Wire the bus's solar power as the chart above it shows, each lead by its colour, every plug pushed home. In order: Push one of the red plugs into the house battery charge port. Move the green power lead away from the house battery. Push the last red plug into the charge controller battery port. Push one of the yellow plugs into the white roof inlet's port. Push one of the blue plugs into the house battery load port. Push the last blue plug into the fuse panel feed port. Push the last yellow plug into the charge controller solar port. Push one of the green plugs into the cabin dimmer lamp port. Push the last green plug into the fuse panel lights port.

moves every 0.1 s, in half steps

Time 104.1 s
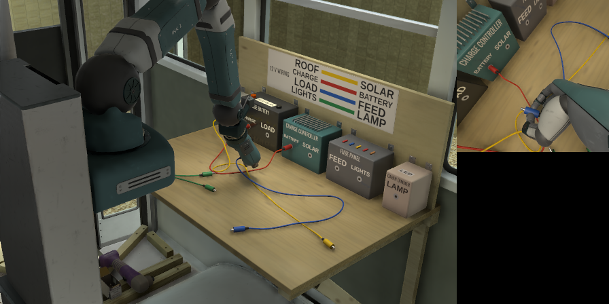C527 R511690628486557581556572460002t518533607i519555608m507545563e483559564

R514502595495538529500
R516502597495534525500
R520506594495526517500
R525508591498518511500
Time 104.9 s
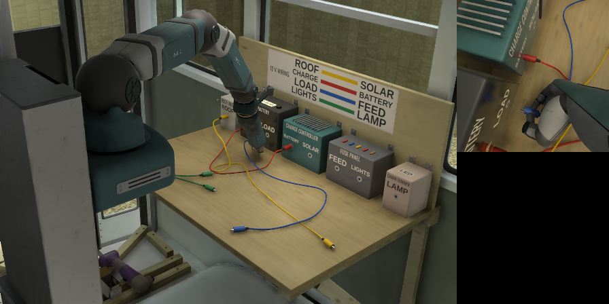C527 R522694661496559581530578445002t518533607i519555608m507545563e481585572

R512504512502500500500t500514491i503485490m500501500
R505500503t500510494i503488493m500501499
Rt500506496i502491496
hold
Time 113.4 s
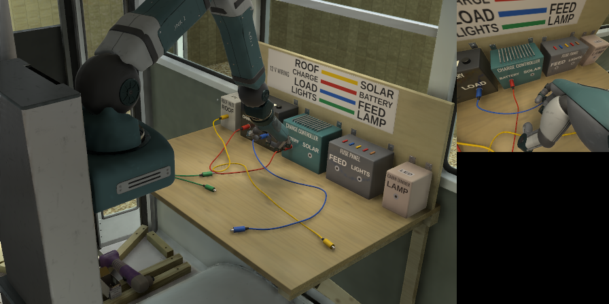C527 R525678618468580551593536501029t516516607i516578607m507543574e489549555

R483496440487446464500
R483498440485446462500
R483498440485448462500
R481498442485450462500
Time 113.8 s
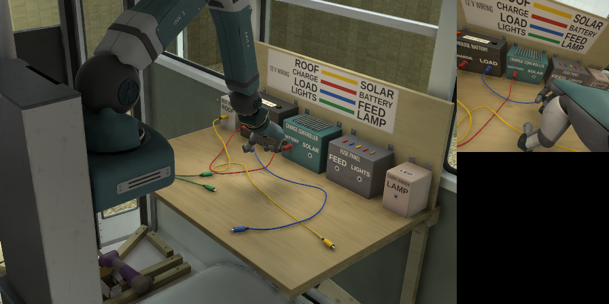C527 R522677604477592530593511536029t516516607i516578607m507543574e489544551

R481500442482450461500
R481502442482450459500
R479504441480452459500
R477506439480452459500
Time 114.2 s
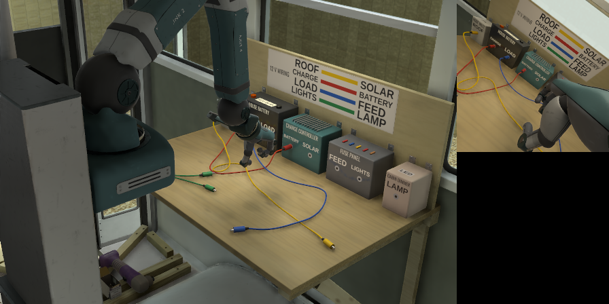C527 R519678591499599513573492568029t516516607i516578607m507543574e490542549

R477508439480454457500
R476510437478454457500
R476512435476456458500
R475516431475458456500
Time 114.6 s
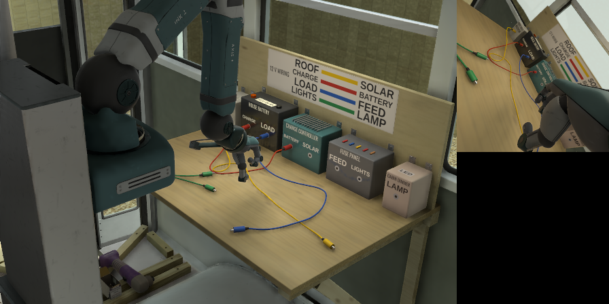C527 R514679576529596501542486590029t516516607i516578607m507543574e491544549

R472524426475458454500
R467532421475460454500
R465540421476466458500
R466550425482476467500
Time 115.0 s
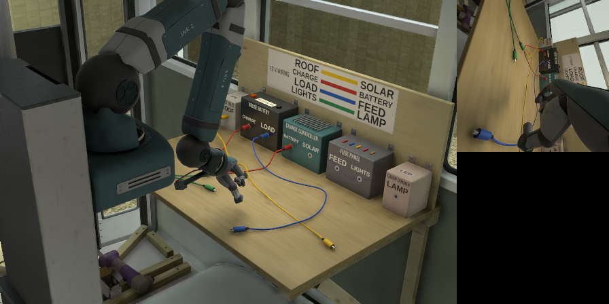C527 R508685560559581498510495599029t516516607i516578607m507543574e498559554

R470554436488486480500
R478548459494496491500
R487534476
R494516489
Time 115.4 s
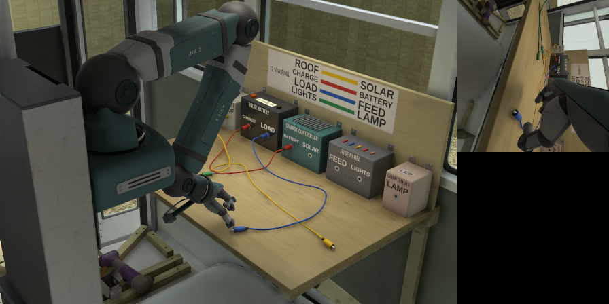C527 R503695550567574497504500600029t516516607i516578607m507543574e503578556

R500504498
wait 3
R500500500
hold
hold
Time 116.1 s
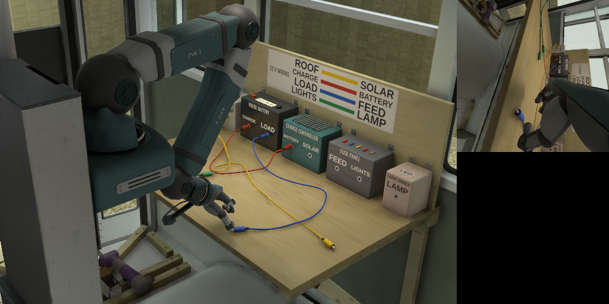C527 R503696549567574497504500600029t516516607i516578607m507543574e503578556

R512512500500504500500t501505500i500495501
R524524500500506500500
R524532500500506500500i500495500
R518532499500504500500t501503500i501495500
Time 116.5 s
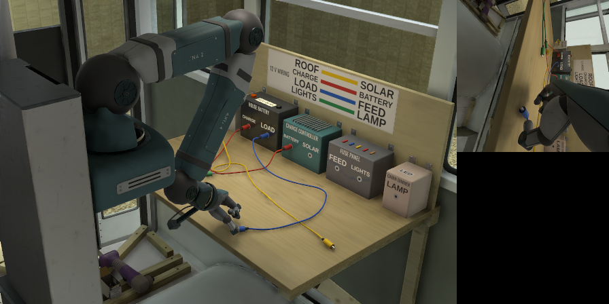C527 R507700549567574495507500600023t516521607i516574608m507543574e505582554

R512524500i501495500
R506518499500502500500t500502500i500495500
Ri500495500
Rt500503500i500495500
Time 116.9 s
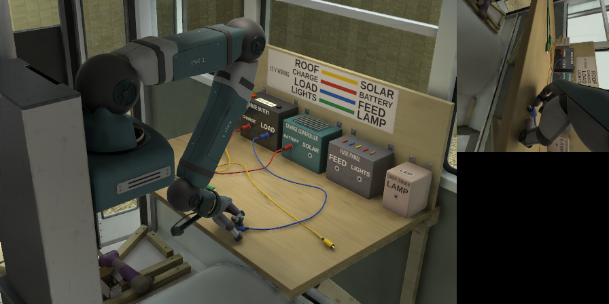C527 R509704549567574494509500600018t516523607i517568608m507543574e506585553

Rt501503500i501495500
Rt501504500i501495500
Rt501504500i501495500
Rt501504500i501495500
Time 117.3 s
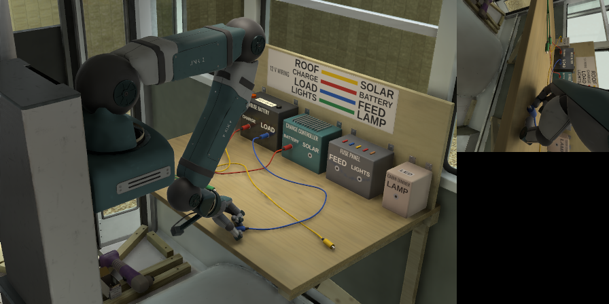C527 R509704549567574494509500600012t517526607i518564608m507543574e506585553

Ri501495500
Rt500498500i500495500
Ri500495500
R500504498500500502500i500495500
